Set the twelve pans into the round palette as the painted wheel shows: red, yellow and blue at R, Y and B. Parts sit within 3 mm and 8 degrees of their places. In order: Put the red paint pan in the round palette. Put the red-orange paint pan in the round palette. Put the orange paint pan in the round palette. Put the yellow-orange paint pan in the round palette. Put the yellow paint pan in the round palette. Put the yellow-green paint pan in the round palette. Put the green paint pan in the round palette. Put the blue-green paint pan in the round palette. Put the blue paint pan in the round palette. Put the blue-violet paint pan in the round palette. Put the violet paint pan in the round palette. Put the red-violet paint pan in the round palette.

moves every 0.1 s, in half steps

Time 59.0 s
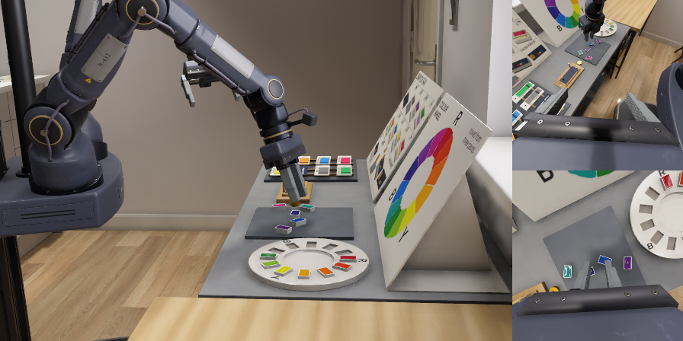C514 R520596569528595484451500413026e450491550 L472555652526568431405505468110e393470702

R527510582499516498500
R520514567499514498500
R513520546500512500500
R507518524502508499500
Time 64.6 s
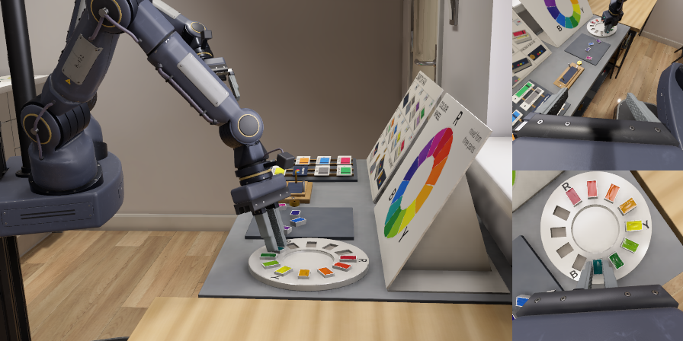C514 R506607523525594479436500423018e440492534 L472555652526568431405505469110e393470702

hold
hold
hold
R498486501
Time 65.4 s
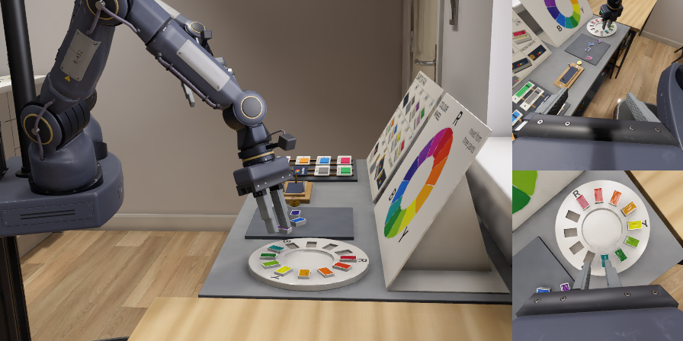C514 R508598529524594478433500426026e437488536 L472555652526568431405505469110e393470702

R528476583500512500500
R530486591500512500500
R530492591500510500500
R528498588500510500500
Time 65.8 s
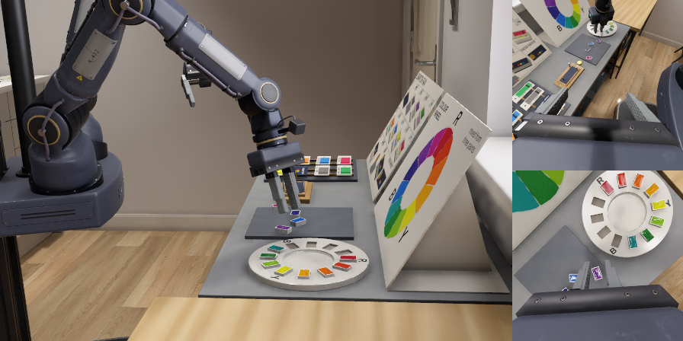C514 R514596548522594476427500431026e444488544 L472555652526568431405505469110e393470702

R527506582500510500500
R520518567500510500500
R514526548502510499500
R507522524
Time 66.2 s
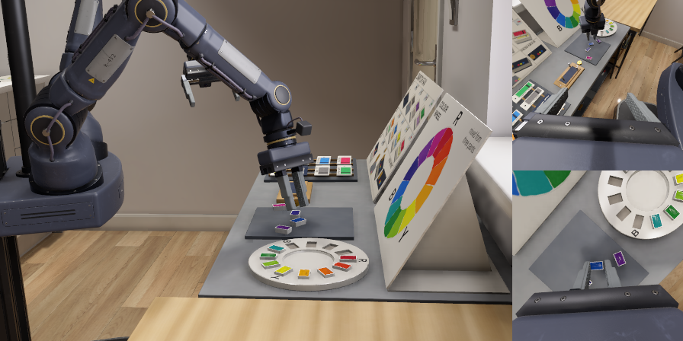C514 R518600561520595475422500437026e452492552 L472555652526568431405505469110e393470702

R501512509500502500500
hold
hold
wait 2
R500504500500500500516
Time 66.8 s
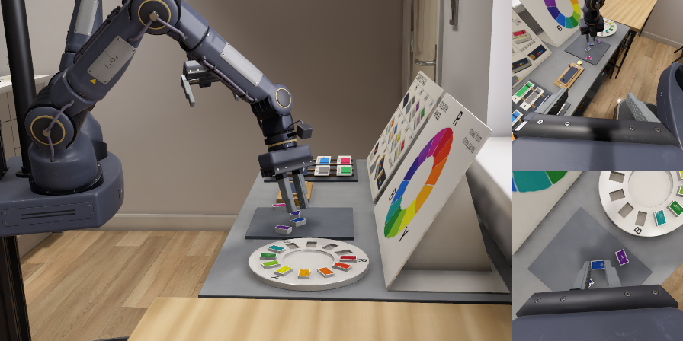C514 R518601562520594474422500437026e453493553 L472555652526568431405505469110e393470702

R500508500
R499510498
R499508498
R497508499
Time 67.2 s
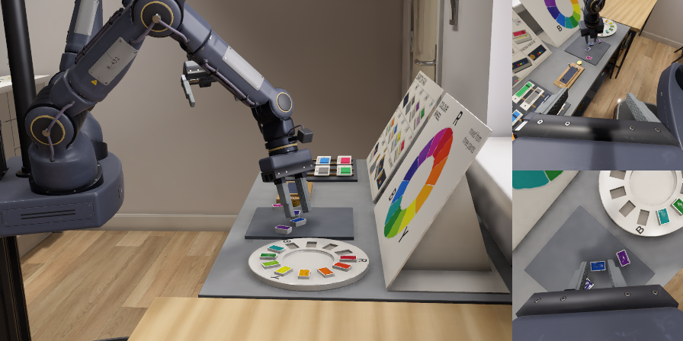C514 R519604561520595474422499437042e454494553 L472555652526568431405505469110e393470702

R498508501
R498512501
R498514501
R498510501
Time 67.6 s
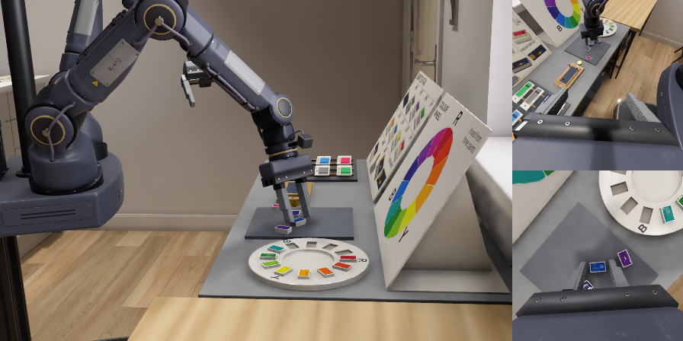C514 R519606561520595474422499437042e455496554 L472555652526568431405505469110e393470702

hold
hold
hold
R498498501499500498460
R497498499499500498460
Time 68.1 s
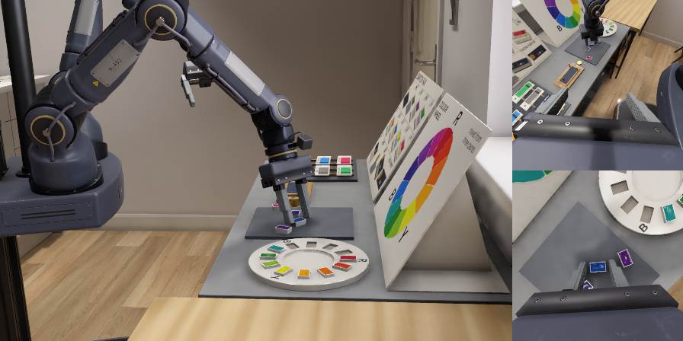C514 R519607562521594474422500437042e456496554 L472555652526568431405505469110e393470702

R497498499500500500460
hold
R500498500500500500469
hold
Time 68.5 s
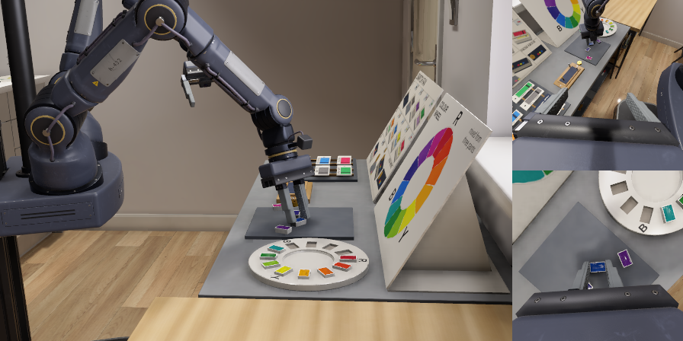C514 R519607561520594474422500438029e456496554 L472555652526568431405505469110e393470702

R498490501
R497472499500496500500
R496464493502488499500
R495470484500474500500
